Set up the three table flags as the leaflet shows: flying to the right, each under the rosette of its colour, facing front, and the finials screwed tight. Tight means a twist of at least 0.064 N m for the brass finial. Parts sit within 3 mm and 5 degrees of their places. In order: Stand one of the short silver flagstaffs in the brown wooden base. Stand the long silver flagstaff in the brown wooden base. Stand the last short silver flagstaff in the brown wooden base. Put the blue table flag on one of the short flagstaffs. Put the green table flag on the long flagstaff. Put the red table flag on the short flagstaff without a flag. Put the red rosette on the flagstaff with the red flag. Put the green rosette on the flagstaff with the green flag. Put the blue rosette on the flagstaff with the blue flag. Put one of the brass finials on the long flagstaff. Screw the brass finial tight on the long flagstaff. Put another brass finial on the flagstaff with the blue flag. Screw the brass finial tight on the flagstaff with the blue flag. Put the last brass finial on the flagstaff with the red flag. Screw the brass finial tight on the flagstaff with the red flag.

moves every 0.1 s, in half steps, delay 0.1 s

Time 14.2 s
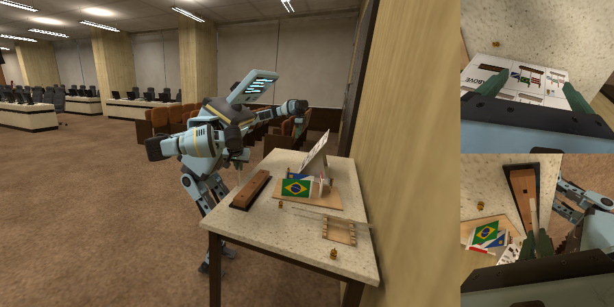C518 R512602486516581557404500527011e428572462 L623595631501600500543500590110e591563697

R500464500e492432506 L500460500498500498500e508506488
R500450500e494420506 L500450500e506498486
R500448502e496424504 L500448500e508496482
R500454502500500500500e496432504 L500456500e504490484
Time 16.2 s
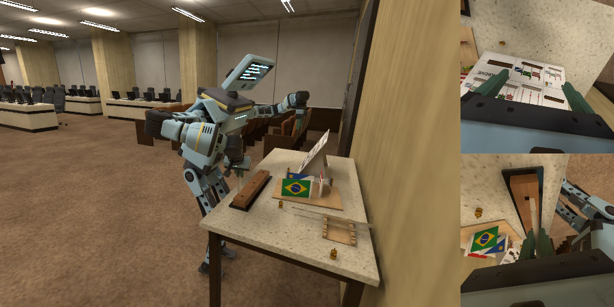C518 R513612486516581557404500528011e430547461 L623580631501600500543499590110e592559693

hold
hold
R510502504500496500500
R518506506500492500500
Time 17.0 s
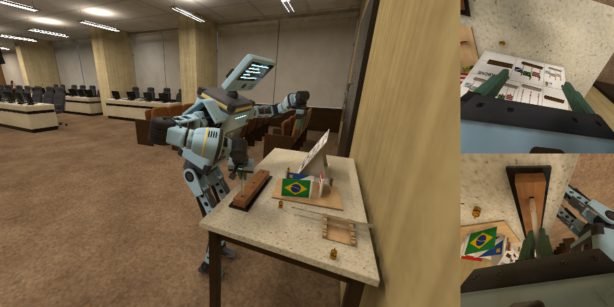C518 R517615488513581557402500522011e435554458 L623581631501600500543499590110e592559693

R500510500
R500510500
R500510500
R500510500
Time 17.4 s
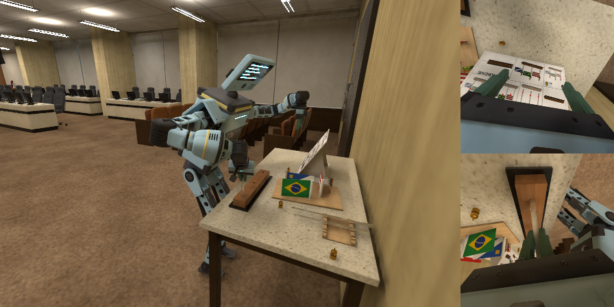C518 R517617488512581557402500522011e435555458 L623581631501600500543500590110e592559693

hold
hold
hold
R500512500
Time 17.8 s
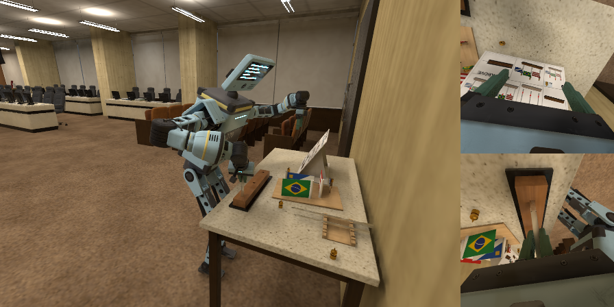C518 R517618488513581557402500522011e436555458 L623581631501600500543500590110e592559693

R500526500
R500530498
R500526500
R500522500
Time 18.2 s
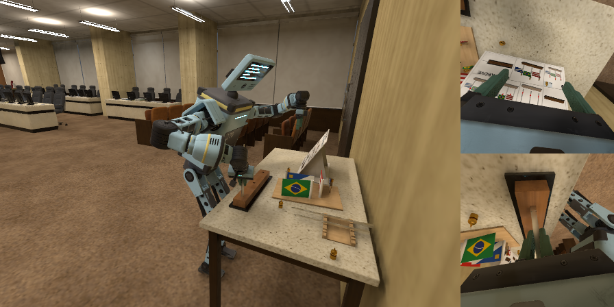C518 R517623488513581557402500522011e436556458 L623581631501600500543500590110e592559693

R500518500
hold
hold
hold
hold
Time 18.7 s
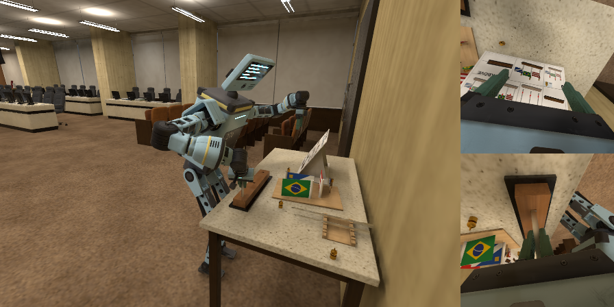C518 R517625488513581557402500522011e437558457 L623581631501600500543500590110e592559693

R500508500500500500527
hold
hold
hold
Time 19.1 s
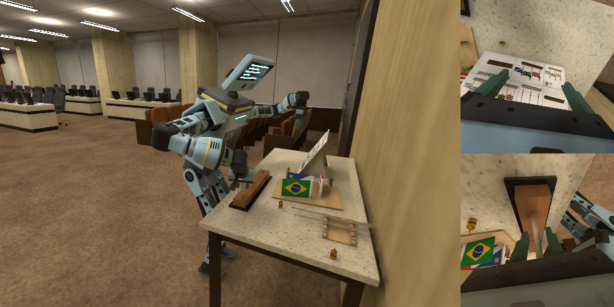C518 R517626488513581557402500522038e437558457 L623581631501600500543499590110e592559693

hold
hold
R500500496
R496494486
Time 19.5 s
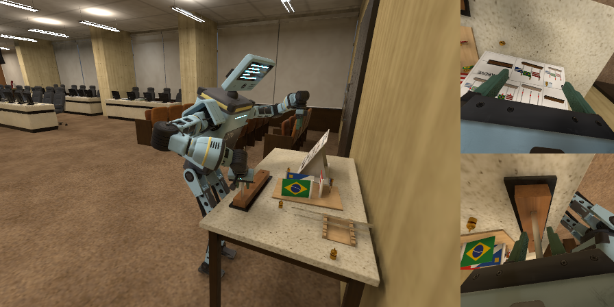C518 R517626488513581557402500522038e437558457 L623580631501600500543500590110e592559693

R492486470498500500500
R487472446496500502500
R481460424492502502500
R473446410482506504500
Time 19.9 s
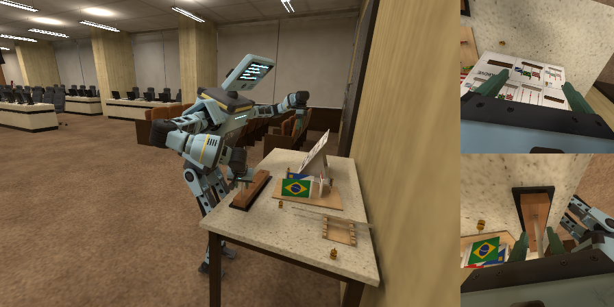C518 R514621477512583554403500522038e435553458 L623581631501600500543500590110e592559693

R469436404472510508500
R467438400466512510500e480464514
R465448398464512512500e482476512
R463470394464512512500
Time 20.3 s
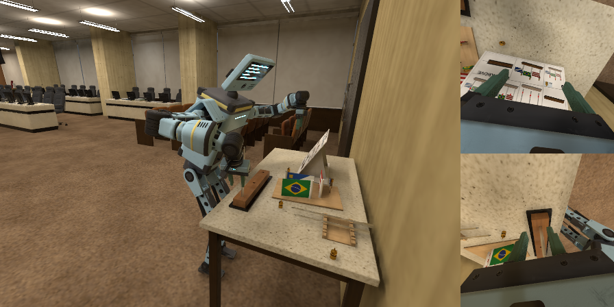C518 R508609458511593535404500529038e431546461 L623581631501600500543500590110e592559693

R461496392466512514500
R461520390466510514500
R463534396468510514500
R473532422476508510500
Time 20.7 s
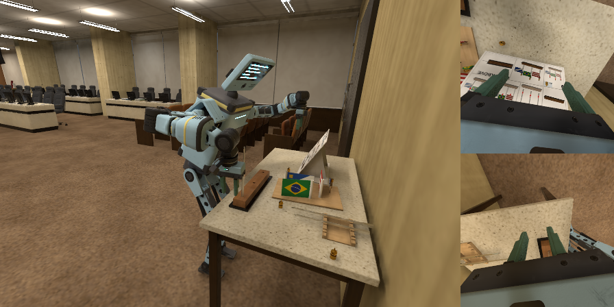C518 R499610431503600507407500538038e430544461 L623581631501600500543500590110e592559693

R483522450484504506500
R492512478492502504500
R498506494
hold
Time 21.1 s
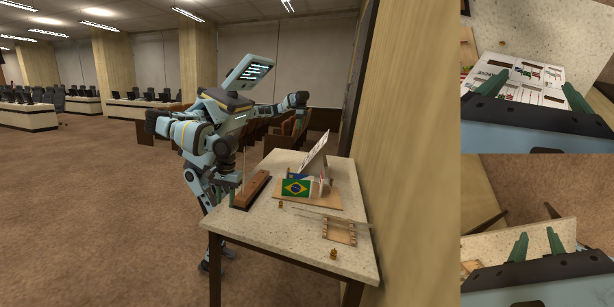C518 R497613425500600500408500540038e431545461 L623581631501600500543500590110e592559693

R500500500
hold
B500497496
B500492488
B500486479
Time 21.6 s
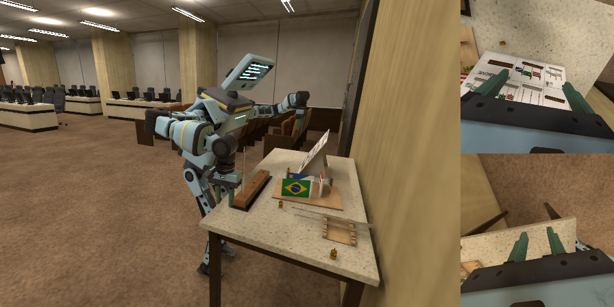C518 R494612424500600500409500541038e428545460 L623581628501600500544500590110e593559690

B501481472
B501476465
B501473459
B501469453
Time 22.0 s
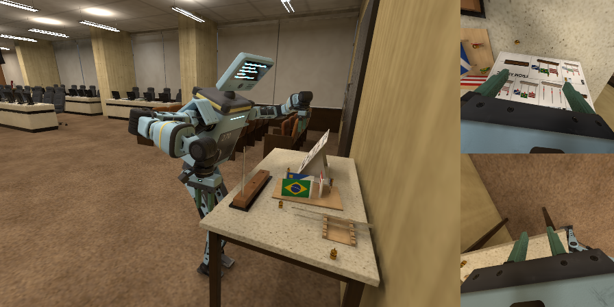C518 R472613414500600500414500551038e410545458 L621581604501600500553500585110e598559669

B501467449
B501465447
B501464446
B501463445
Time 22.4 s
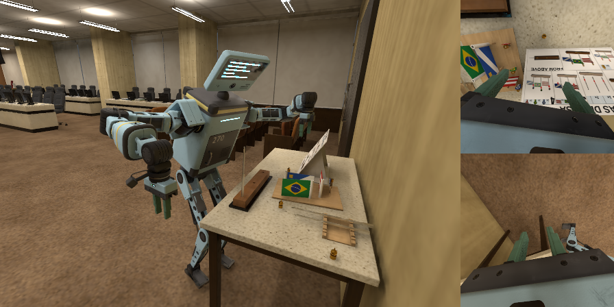C518 R441613405500600500421500562038e390545457 L615581573501600500565500576110e601559645

B500464446
B500467449
B501470454
B501473459
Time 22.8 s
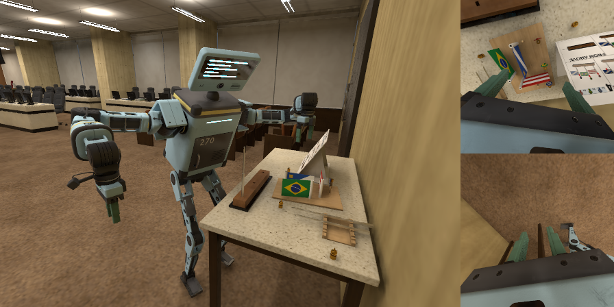C518 R404613400500600500432500574038e361545460 L602580538501600500576499565110e600559611

B501477465
B501481472
B501486479
B500492488
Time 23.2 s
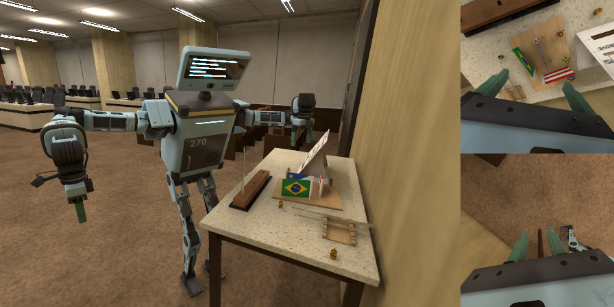C518 R381613400500600500440500580038e342545464 L592580518501600500582499557110e596559589

hold
hold
hold
hold
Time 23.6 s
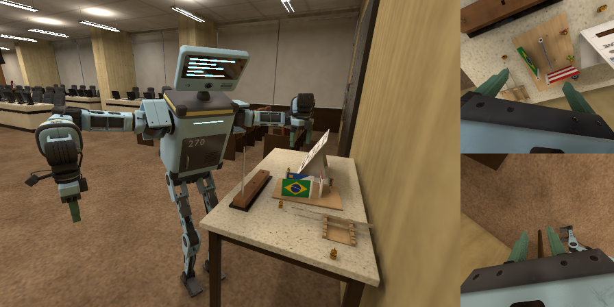C518 R378613401500600500441500581038e339545465 L590581516501600500583500556110e595559585

hold
hold
hold
hold
Le500490504
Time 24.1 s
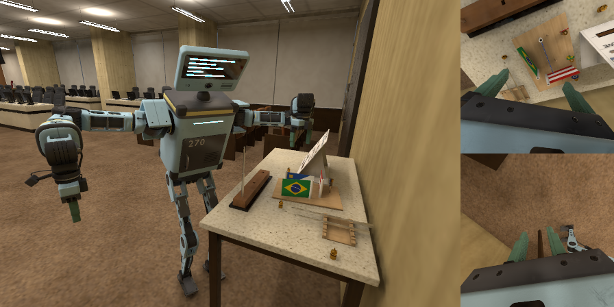C518 R378613401500600500441500581038e339545465 L590581516501600500583500556110e595559585

Le500476510
Le500468514
Le500468514
Le498468510
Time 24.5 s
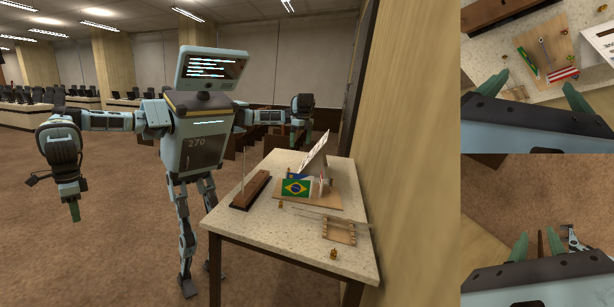C518 R378613401500600500441500581038e339545465 L590581516501600500583499556110e595553587

Le498472512
Le498472512
Le498474510
Le496468508
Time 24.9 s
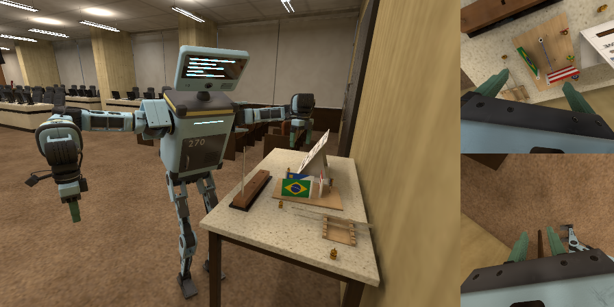C518 R378613401500600500441500581038e339545465 L590581516501600500583500556110e594547589

Le496468508
Re500496500 Le494470506
L500502500e494474506
Le496482502
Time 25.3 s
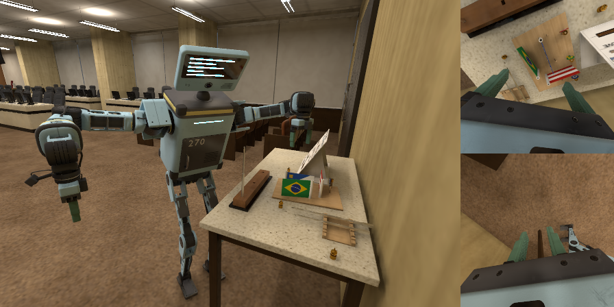C518 R378613401500600500441500581038e339545465 L590581516500600500583500556110e593542590

hold
hold
hold
L504508494504510500497
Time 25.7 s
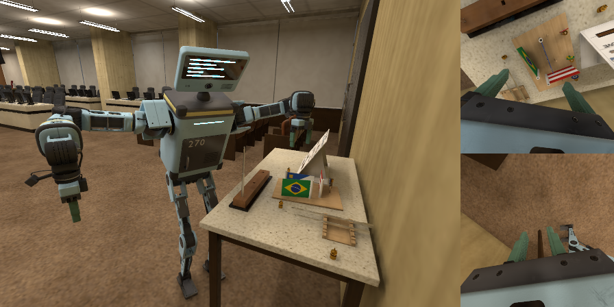C518 R378613401500600500441500581038e339545465 L590580516500600499583500556110e593539591

L508516484508520502486
L514530470514538506500
L518540458518552508488
L523546452522560506500
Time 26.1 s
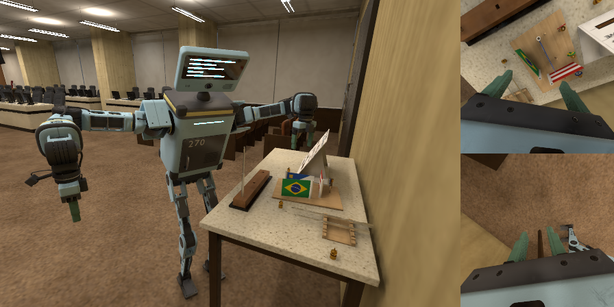C518 R378613401500600500441500581038e339545465 L592584512498600505590499543096e593540585

L527548448522564504489
L529550448524566500500e485508408
L529550448524568496489e479506408
L531548448524568494500e475510414
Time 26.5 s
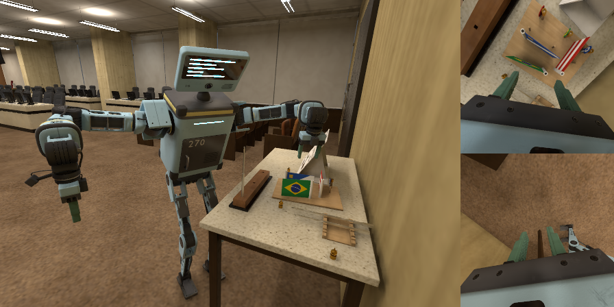C518 R378613401500600500441500581038e339545465 L598594502501597523600500497073e592542566

L533548448522566490489e473516418
L535548444520566488500e469516424
L535546442518566486488
L537548442518566482500
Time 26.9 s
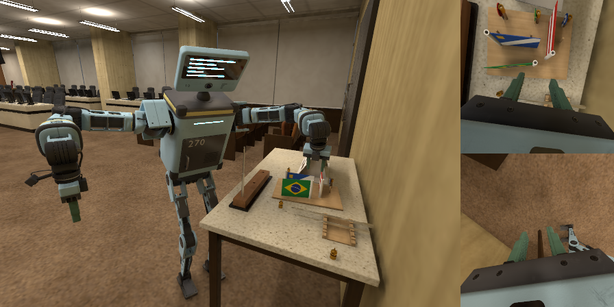C518 R378612401500600500441500581038e339545465 L605604490520592534586500449051e586545547

L537548440516566480500
L535546438512568478500
L535546436510568478500e482520474
L535546434506566476500e484514478
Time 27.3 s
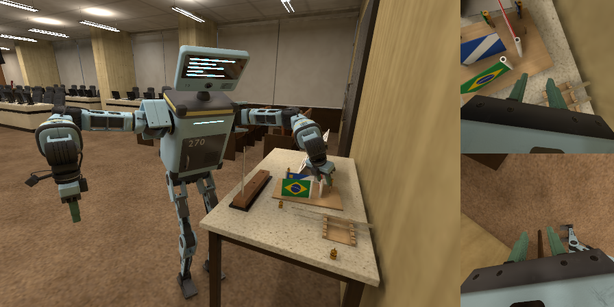C518 R378613401500600500441500581038e339545465 L614616476551582527546501411038e579551534

L533546432504568476500e490518486
L531544430500568476500
L531546432498566476500
L529542432494564476500
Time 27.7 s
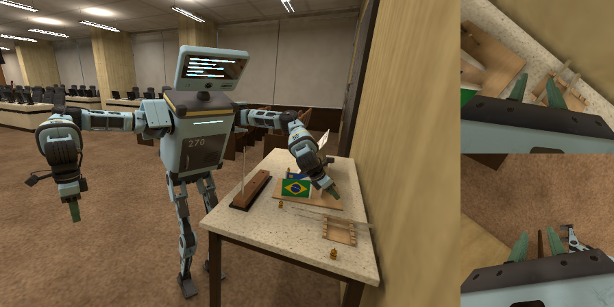C518 R378613401500600500441500581038e339545465 L621626462571570499499501400038e578557532

L523540436492560478500e508540514
L517530452494546484500e508534514
L510520470494530490500
L504508486496516496500
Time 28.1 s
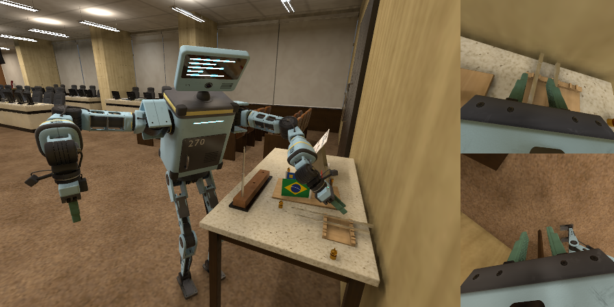C518 R378613401500600500441500581038e339545465 L626633451575561472464501407038e578562533

hold
hold
hold
L508518506498498500503
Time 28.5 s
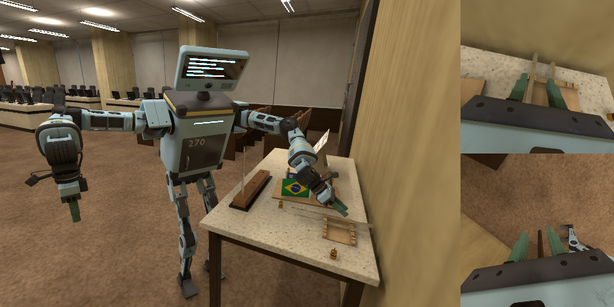C518 R378613401500600500441500581038e339545465 L626634449574559466458501409038e579563534

L516536510498496500494
L512546508500498500494
L504542502
L500536500500500500494
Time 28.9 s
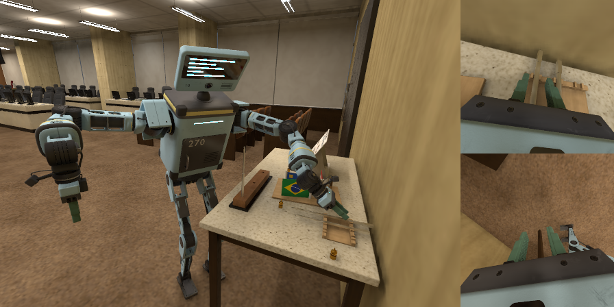C518 R378613401500600500441500581038e339545465 L628642451574558467459500409036e577569533

L500526500
L500512500500500500493
hold
hold
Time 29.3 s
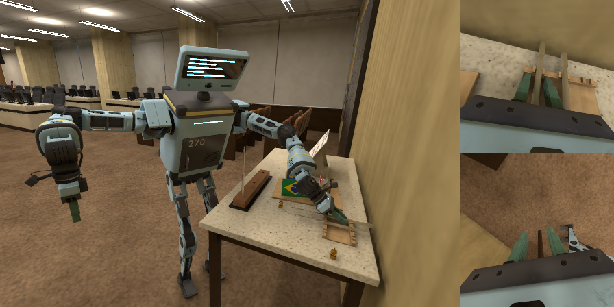C518 R378613401500600500441500581038e339545465 L629646451574558467459500409028e576572532

L500500500
hold
hold
L500500500500500500494
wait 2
L500500500500500500494
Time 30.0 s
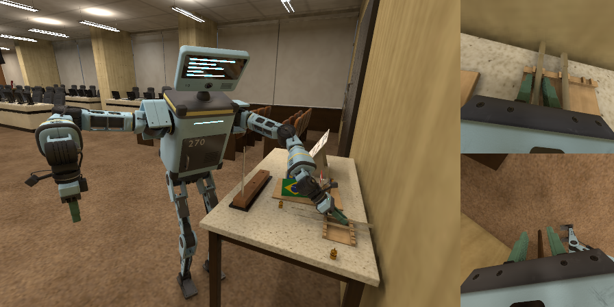C518 R378613401500600500441500581038e339545465 L629646451574558467459500409022e576572532

hold
L500500500500500500494
hold
L500500500500500500496
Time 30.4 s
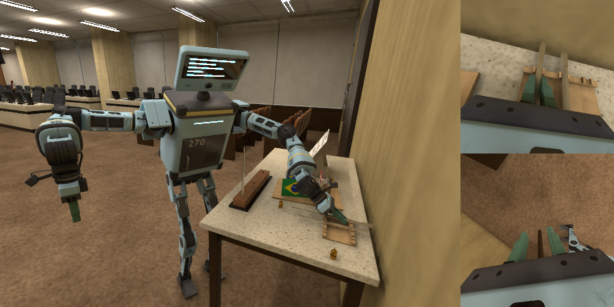C518 R378613401500600500441500581038e339545465 L629646451574558467459500409011e576572532

hold
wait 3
L500492500
L500480500
L500462500
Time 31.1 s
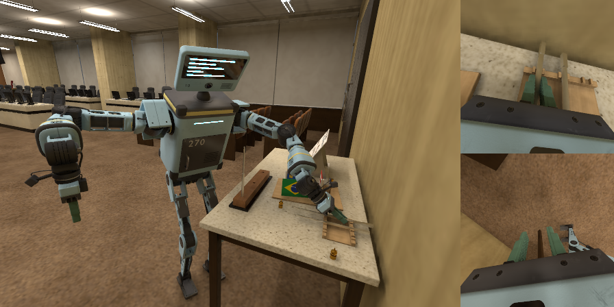C518 R378613401500600500441500581038e339545465 L629644451574558467459500409011e577571533

L500450500
L500450500
L500462500
L500478502
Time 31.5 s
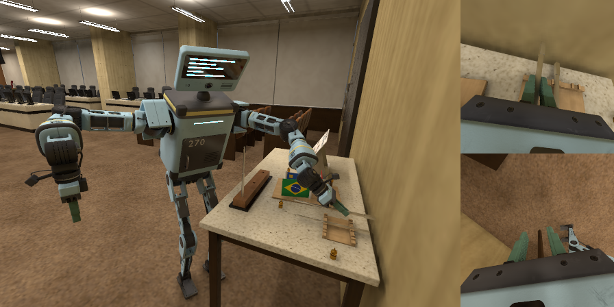C518 R378613401500600500441500581038e339545465 L628635451574558467459500409011e580564535

L500492500
hold
hold
L490490508502500506500e506480506
L476474522506498512500
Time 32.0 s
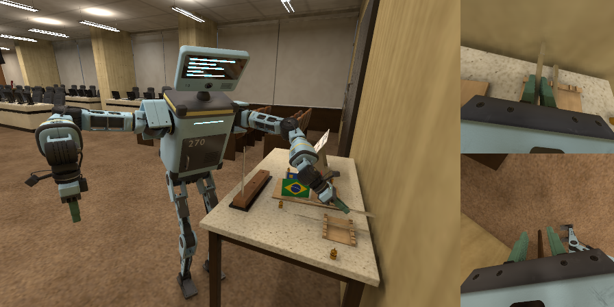C518 R378613401500600500441500581038e339545465 L628634451574558467459500409011e580564536

L460450540510498522500
L443436553514496530500
L433424561518496536500
L427422565520496538500
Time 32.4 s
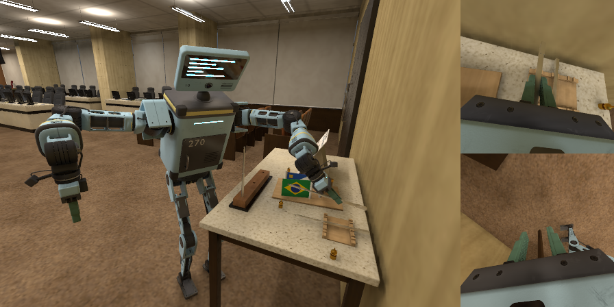C518 R378613401500600500441500581038e339545465 L618622460562573473461500408011e586549546

L425420565518496538500e515438552
L425418565518496538500
L425416567518494540500
L425418567518494540500
